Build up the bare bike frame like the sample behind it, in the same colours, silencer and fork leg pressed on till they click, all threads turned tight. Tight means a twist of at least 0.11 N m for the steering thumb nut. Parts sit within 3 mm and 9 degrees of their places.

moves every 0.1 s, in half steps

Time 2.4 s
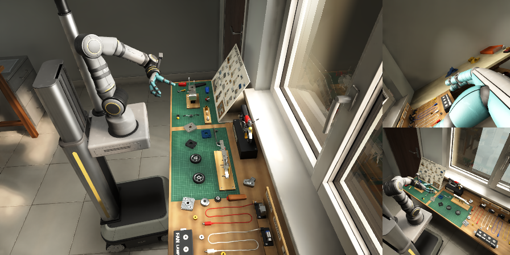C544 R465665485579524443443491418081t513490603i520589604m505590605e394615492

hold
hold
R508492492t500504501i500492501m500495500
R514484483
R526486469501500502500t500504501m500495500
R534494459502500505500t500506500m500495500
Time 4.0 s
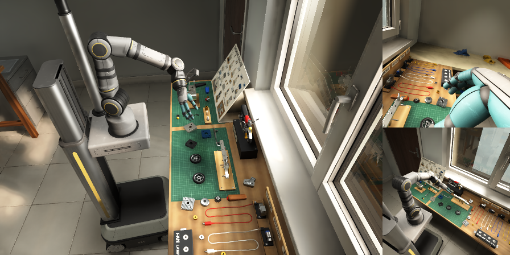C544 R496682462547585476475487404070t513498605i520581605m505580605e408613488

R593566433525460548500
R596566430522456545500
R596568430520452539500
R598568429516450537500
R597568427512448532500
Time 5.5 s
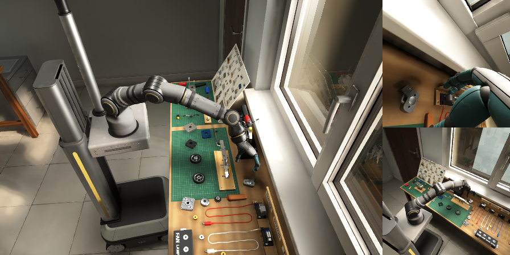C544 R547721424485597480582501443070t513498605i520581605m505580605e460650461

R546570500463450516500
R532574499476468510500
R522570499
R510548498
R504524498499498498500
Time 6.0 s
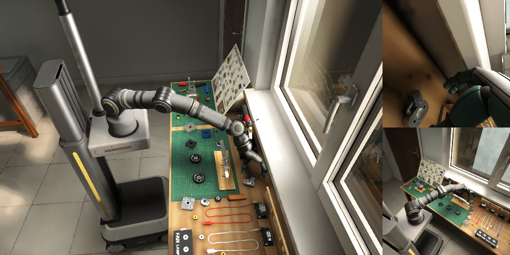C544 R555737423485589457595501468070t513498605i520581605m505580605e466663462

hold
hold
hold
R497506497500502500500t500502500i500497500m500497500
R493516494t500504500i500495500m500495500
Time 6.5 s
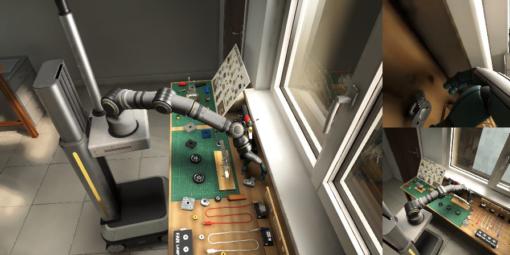C544 R555738423486589457595500468068t513499605i520579605m505579605e466663462

R487528490500504500500t500504500i500495500
R486532489t500504500i500495500m500495500
R489534490t500504500i500496500m500496500
R494532492t500499500i500499500m500499500
R497528493t500511500i500494500m500495499
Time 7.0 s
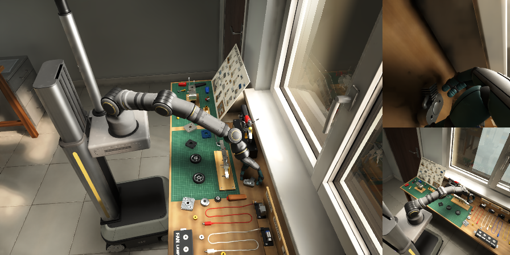C544 R553745421485589457594500466058t513503605i520574605m505574605e466666462

R498522495t500501500i500499500m500499500
R498512496t500507500i500496500m500496500
Rt500498499i500502500m500501500
Rt500498500m500501500
hold
hold
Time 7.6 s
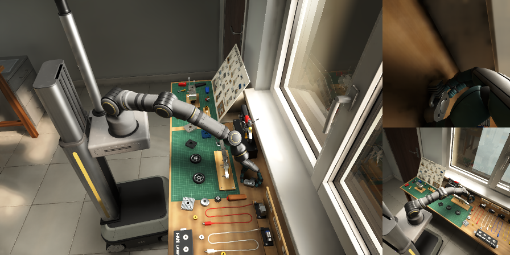C544 R553747420485589457594500466054t513506605i520572605m505572605e466668462

Rt500503500i500497500m500497500
R502500499i500495500m500495500
hold
Rt500504500i500495500m500495500
Rt500504500i500495500m500495500
Rt500499500i500495500m501500500
Rt500503500i500499500m500499500
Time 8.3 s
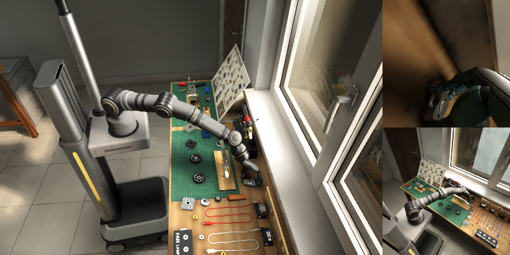C544 R553747420485589457594500466045t513509605i520567605m505566605e466668462

Rt501512499i500496500m500496499
Rt501521497i500493499m500491498
R500498500t501522496i499491498m500490497
R500486500t501522496i499488498m500488497
R500472500
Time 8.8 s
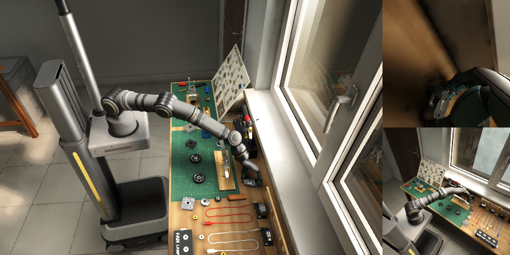C544 R553747420485589457594500466042t513511605i520566605m506566605e466668462

R496452500
R490440502
R478422505500502500500
R466410508499508498500
R455396513500524491500
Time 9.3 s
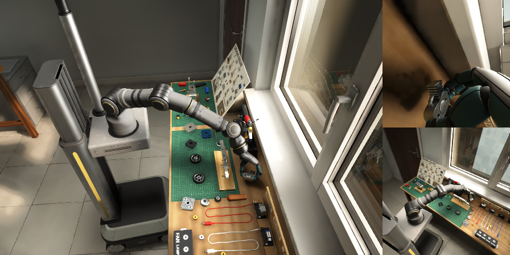C544 R550733421485589457594499465042t513511605i520566605m506566605e463656461

R447392519502540484500e462402538
R443394525501552473500
R439404529500558465500
R438416532500558454500
R435428535500556445500
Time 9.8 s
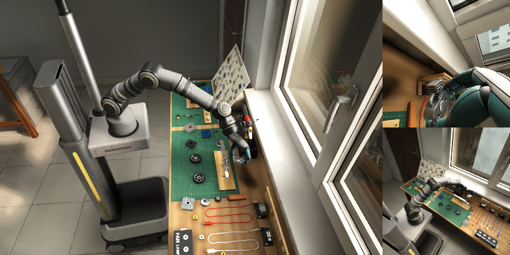C544 R538712426490592463575482436042t513511605i520566605m506566605e454636471

R437446536500550436500
R437466536502542429500
R439490535508534424500
R442508532514526422500
R445528529522518420500
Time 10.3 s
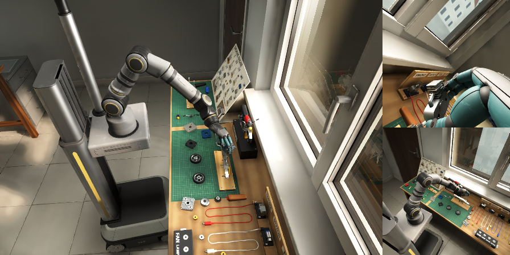C544 R526706433527590464535456417042t513511605i520566605m506566605e443625481

R451542524529512422500
R456558519537506425500
R461570515543502429500
R466584513549498433500
R471590508554498439500e551548447
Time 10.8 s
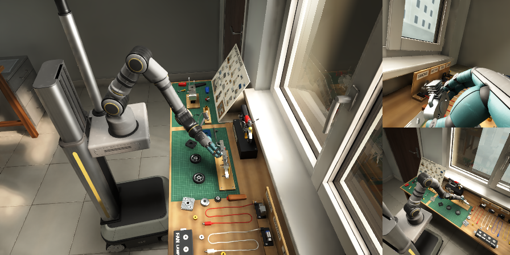C544 R518717438570570483509468406042t513511605i520566605m506566605e445626479

R477590508557496446500
R482586504554498454500
R495576502542498466500
R504564500528498479500
R508540499
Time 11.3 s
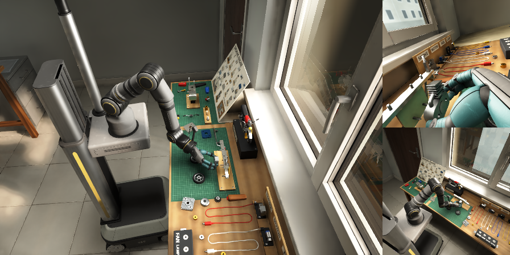C544 R515734440588547504505499400042t513511605i520566605m506566605e455639467

hold
R502504499502500499500
hold
hold
R504500500502500499500
R509500500
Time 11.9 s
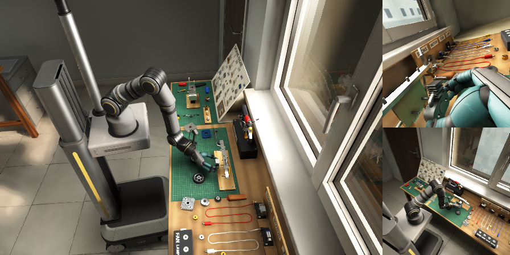C544 R516737440589545506506502400042t513511605i520566605m506566605e457641466

R512500501504502498500
R512500501
R512500501
R509500500
hold
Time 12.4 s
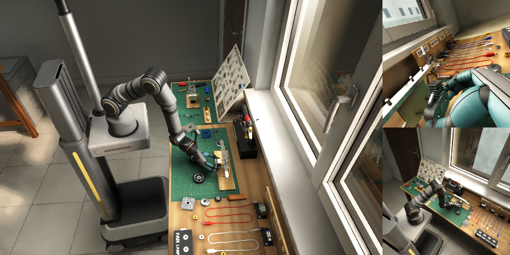C544 R519737440590544506505504400042t513511605i520566605m506566605e457642466

hold
R502500499
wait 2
R504500500
R509500500
R511500500
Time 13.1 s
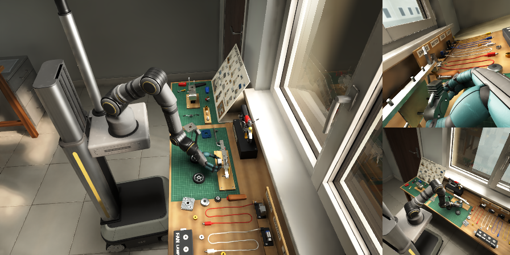C544 R519737440590544506505504400042t513511605i520566605m506566605e457642466

R511500500
R509500500
R509500500
R509500500
R512500501
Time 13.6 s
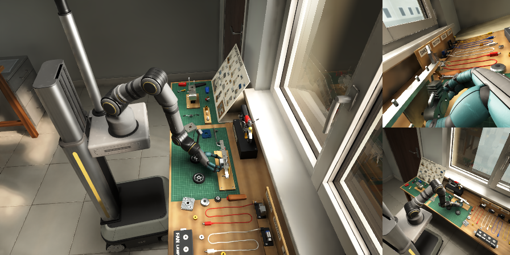C544 R521737440590544506505504400042t513511605i520566605m506566605e457642467

R513500501
R515500500
R513500501
R513500501
hold
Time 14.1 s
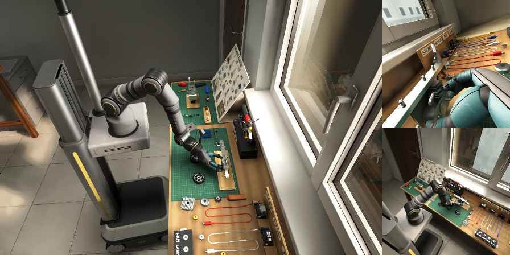C544 R524737440590544506505504400042t513511605i520566605m506566605e458643467

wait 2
Rt501511499i499494500m500494499
Rt501500500i501500500m500499500
Rt500499500i500501500m500501500
Rt500499500i500502500m500502500
Rt500499500i500503500m500503500
Rt500498500i500503500m500503500
Rt500496500i500506500m500505500
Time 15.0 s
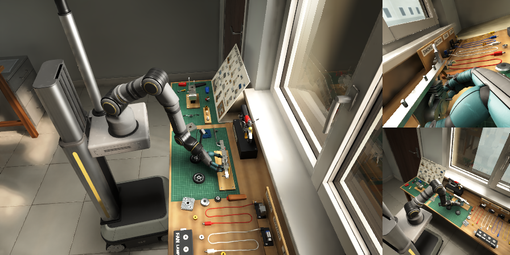C544 R524737440590544506505504400048t513508605i520567605m506569605e458643467

Rt500497500i500507500
Rt500499500i500508500
Ri500509500
R499500498i500509500
R492498497i500510500
R482496495
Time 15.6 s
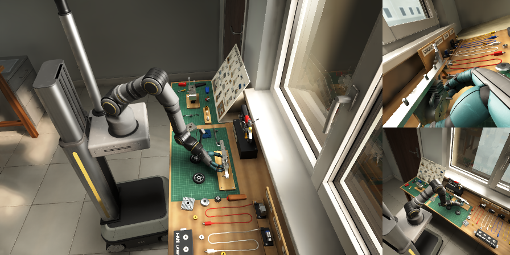C544 R524737441590544506505504400053t513506605i520570605m506573605e458643467

R473494494i501510499
R472492497i500498500
Ri500495500
hold
Ri500497500
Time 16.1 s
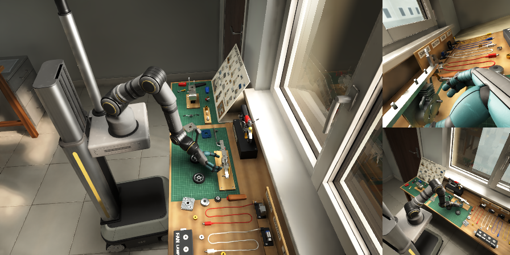C544 R520736440589544506505504400055t512506605i520574605m506573605e456641467

R500500500
hold
R495498498499496503500t500494500i500506500m500506500
R486496498495492504500t500488500i500511500m500512500
R476494495492486508500t500488500i500512500m500512500
R471492493490478511500i500507500
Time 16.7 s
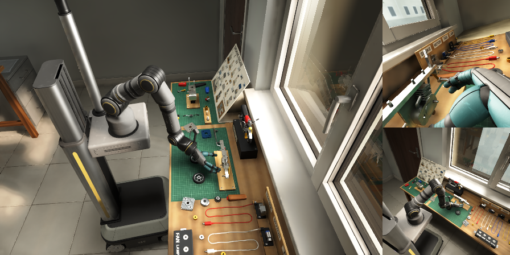C544 R517735440588547509510501401077t512495605i520585605m506584605e455640466

R467490488484468518500
R463490486476456524500
R462490484467446530500
R464490483460438533500
R466492482454434535500
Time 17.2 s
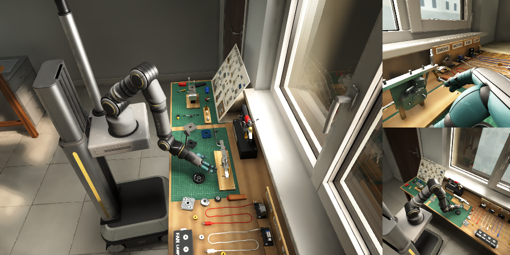C544 R510734438573564524541488409080t512493604i520585605m506585605e449634464

R469492483451432537500
R471494484448434536500
R474496485445434535500
R477498486445436533500
R480500489443436534500
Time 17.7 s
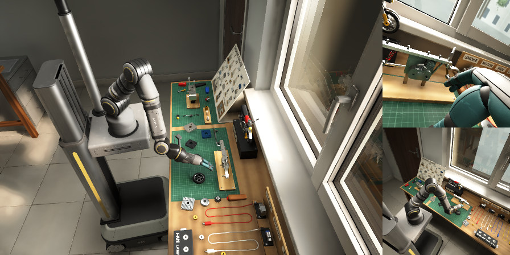C544 R502734434537591520585476453080t512493604i520585605m506585605e444629464

R483502490440438533500
R483504492438438534500
R486506493440442533500
R487510495444446531500
R491512495451452528500
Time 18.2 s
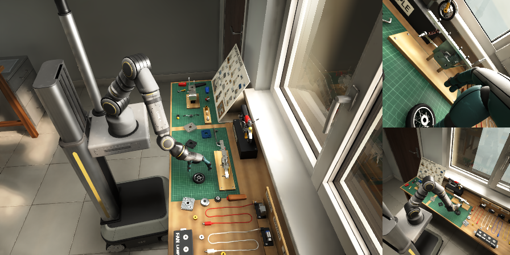C544 R497735431511599488599489503080t512493604i520585605m506585605e442626469

R494516496459462522500
R497514497470474516500
R499508498484486509500
R500502500
hold
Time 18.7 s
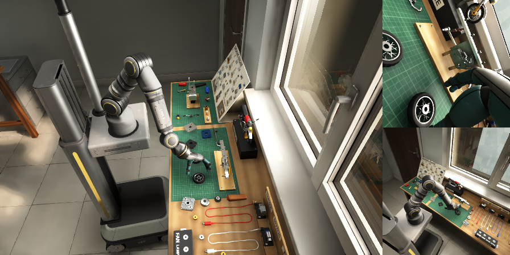C544 R496737430505596473598500519080t512493604i520585605m506585605e444627471

hold
R502510499t500503500i500497500m500497500
R504520498t500505500i500495500m500495500
R505532496t500505500
R505536496t500503500i500499500m500499500
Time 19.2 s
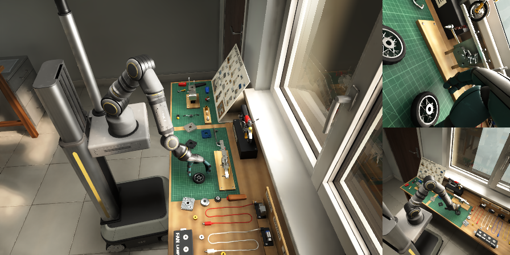C544 R497741430505596473598500519070t513498605i520580605m506581605e446629470

R503536497t500510501i500496501m500495500
R503534497t500503500i500498500m500498500
R502528495t500509501i500495501m500495500
R500522496t500496499i500501499m500501500
R501514497
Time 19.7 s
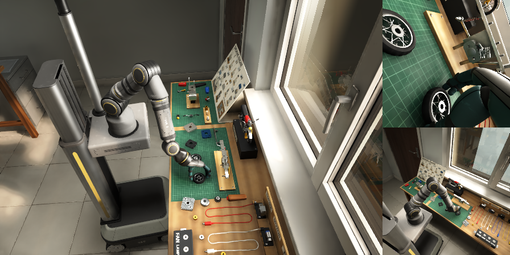C544 R497747429505596473598500519062t513504605i520578606m506578605e451634469

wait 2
Ri500502500
hold
Rt500504500i501497500m500497500
Rt500507500i501495500m500495500
hold
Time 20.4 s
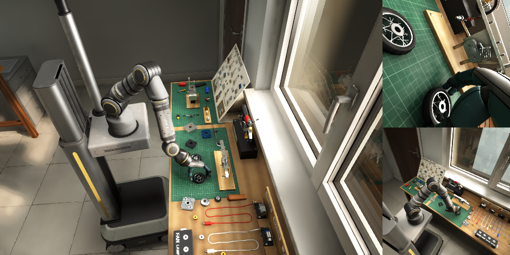C544 R497748429506596473598500519061t513504604i520578605m506576605e451634468

Rt500506500i500494500m500495500
Rt500506500i500494500m500495500
Rt500506500i500494500m500495500
Rt500501500i500493500m499500500
hold
Ri500497501
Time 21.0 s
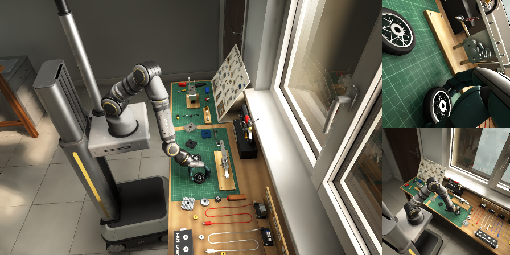C544 R497748429506596473598499519054t513507604i520573605m505574605e451634468

Rt500509500i500496501m500496500
Rt501517499i500492500m500492499
Rt501523497i500488499m500489498
Rm500489498
Ri499487500m500488498
hold
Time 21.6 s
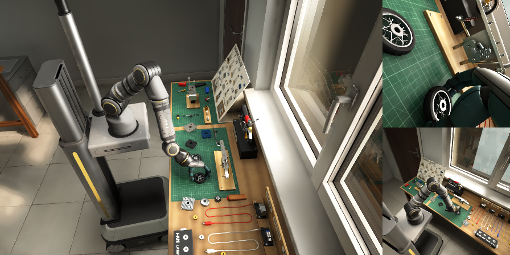C544 R497747429506596473598499519051t513510604i520573605m505573605e451634468

hold
R498490501
R500478500500502500500
R501470497505508498500
R505472496515518494500
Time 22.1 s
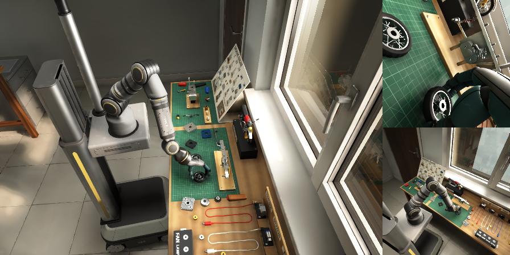C544 R497745429506596474598499518051t512509605i520572606m505572605e449632469

R506480493526530489500
R511484491535540485500
R515486489544550481500
R516486486551556477500
R518488486554560474500
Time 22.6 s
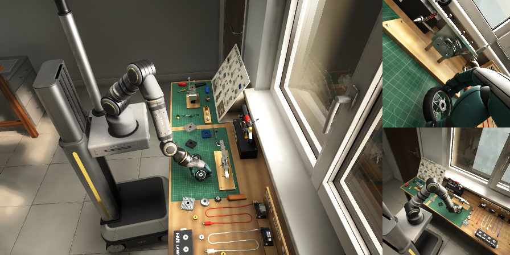C544 R500741428512599497598487486051t512509605i520572606m505572605e447631465

R520488485556562473500
R520492485556562473500
R520492485558560472500
R520494485558560472500e503516477
R520496487557558471500
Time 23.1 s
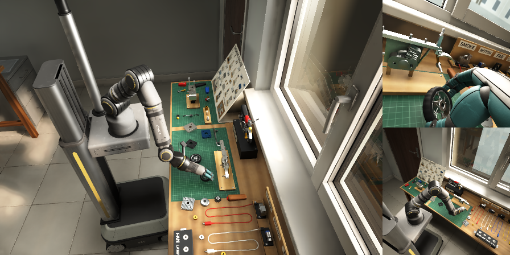C544 R505739425538589527578486438051t512509605i520572606m505572605e446634458

R521498489557558471500
R521498489557558471500
R522498490559558470500t502522497i500489499
R523500492558558468500
R523500492557558466500
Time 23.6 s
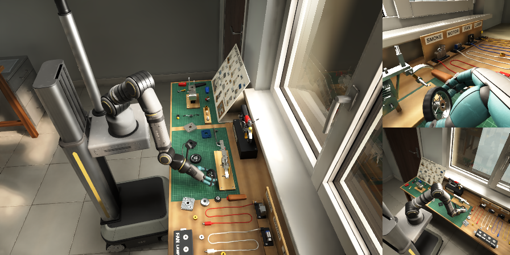C544 R510738423569562537542506410051t512509605i520572605m505572605e446637454

R525500493555556467500
R526502495552554469500
R525502498548548470500
R522502501539540474500
R521502502531532480500
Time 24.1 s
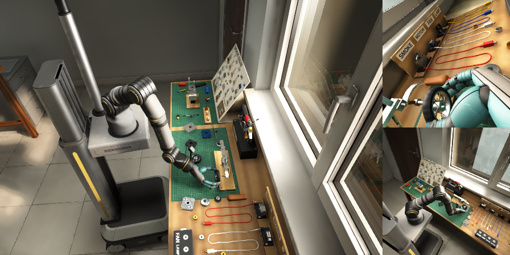C544 R516737422592531523511535407051t512509605i520572605m505572605e448642450

R513500501519520487500
hold
R502500499
hold
Rt503522496m499490498
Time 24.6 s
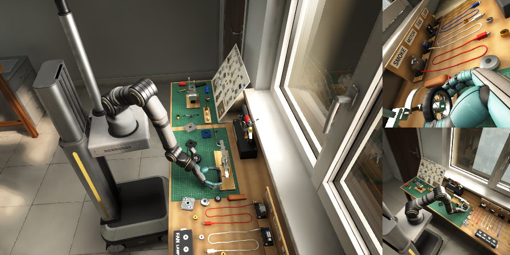C544 R518737422596524517505542410051t512509605i520572605m505572605e448643450

hold
R503500501
R505500502
R510500502
R513500501
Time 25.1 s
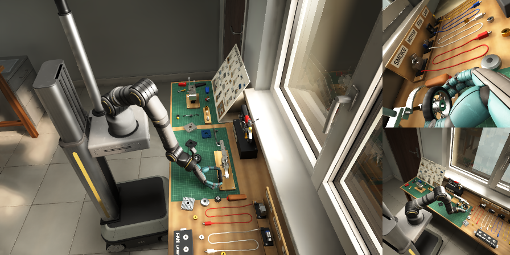C544 R519737422596524517505542410051t514509604i520572605m505572605e449643450

R513498501
R513500501
R511500500
R507500497
R505498498
